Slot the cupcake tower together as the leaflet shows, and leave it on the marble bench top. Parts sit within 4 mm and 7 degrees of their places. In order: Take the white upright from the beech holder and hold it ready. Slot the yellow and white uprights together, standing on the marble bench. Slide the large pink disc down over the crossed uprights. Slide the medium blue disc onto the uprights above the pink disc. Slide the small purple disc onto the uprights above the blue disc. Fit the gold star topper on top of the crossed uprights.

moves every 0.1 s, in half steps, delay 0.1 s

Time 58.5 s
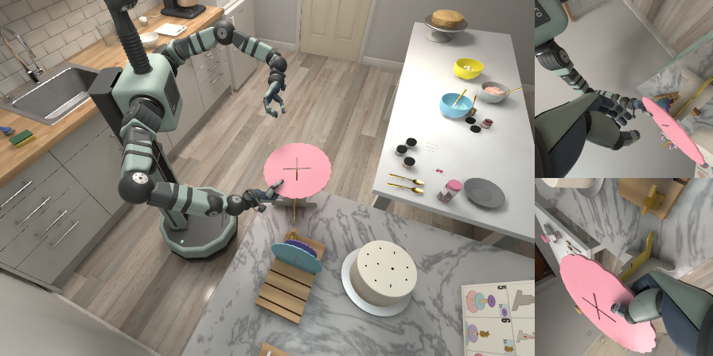C552 R508695396570470564528595513000t513532604i517543606m504542604r490541602e404647359 L507667461548539421588481544019t513477605i518445605m504445605r489444602e452623537

hold
R497504503
R498510501
R500508503
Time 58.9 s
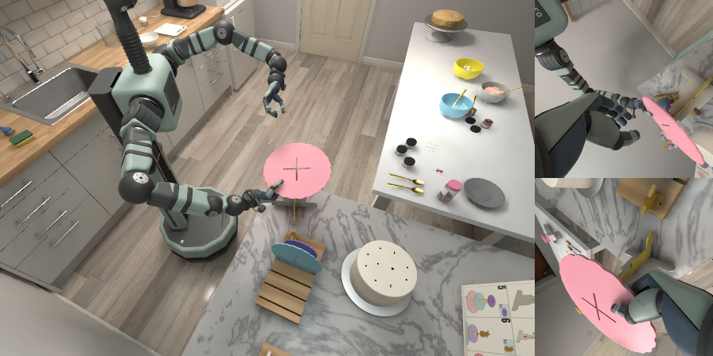C552 R507696396570470564528595513000t513532604i517543606m504542604r490541602e405647359 L507667461548539421588481544019t513477605i518445605m504445605r489444602e452623537

R502500506t504531482m500497499
R501498507
R501498507497500500500
R501494504494500505500
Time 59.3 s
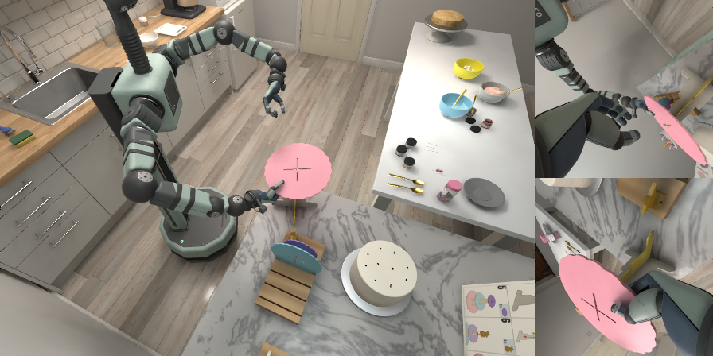C552 R508697397570470564529595513000t513532604i517543606m503543604r490541602e407646360 L507667461548539421588481544019t513477605i518445605m504445605r489444602e452623537

R498488501490500510500
R493486498489500515500
R487486497489500515500
hold
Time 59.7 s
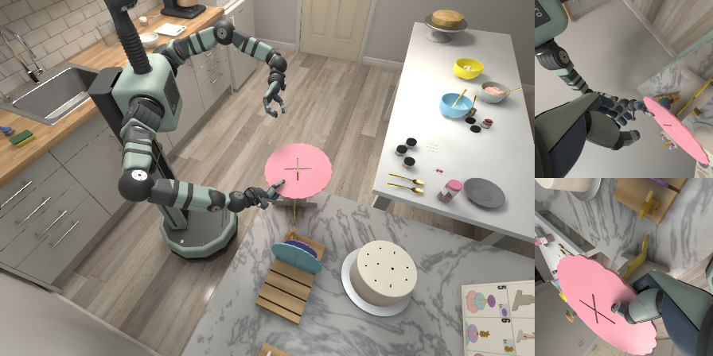C552 R508695397572480566521598506000t513532604i517543606m503543604r490541602e405645359 L507667461548539421588481544019t513477605i518445605m504445605r489444602e452623537

R494494502497500503500
hold
hold
R503508495497490500500
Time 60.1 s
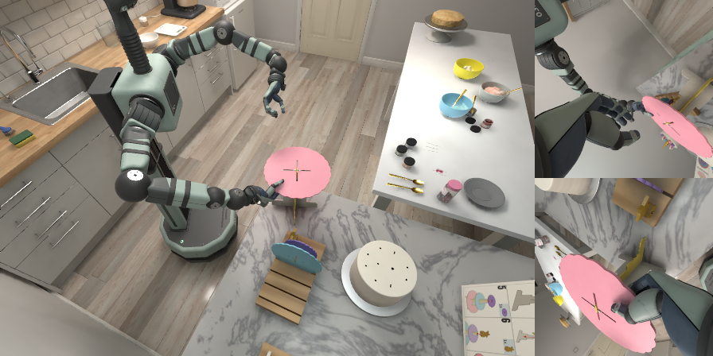C552 R508695396573484567518598504000t513532604i517543606m503543604r490541602e403644359 L507667461548539421588481544019t513477605i518445605m504445605r489444602e452623537

R508520491496482501500
R503522497498490501500
R494522505500506500500
R489534506
